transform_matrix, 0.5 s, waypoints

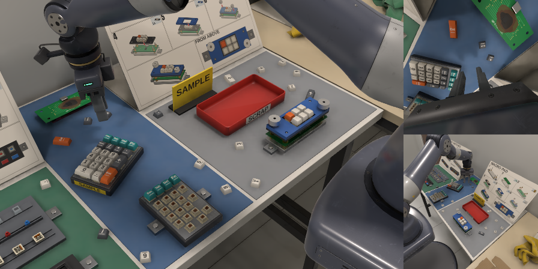R 653 157 868, -7 -9 -99, 78 -63 0, 28. Base. Camera -10 604 1477, 49 -57 -66, -76 -65 0
matrix: 0.622 0.780 -0.067 0.653 0.775 -0.625 -0.089 0.157 -0.111 0.004 -0.994 0.868; gripper: 0.028
base: 0.000 0.000 0.000

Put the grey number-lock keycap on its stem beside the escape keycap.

matrix: 0.723 0.686 -0.087 0.706 0.680 -0.728 -0.087 0.153 -0.123 0.003 -0.992 0.840
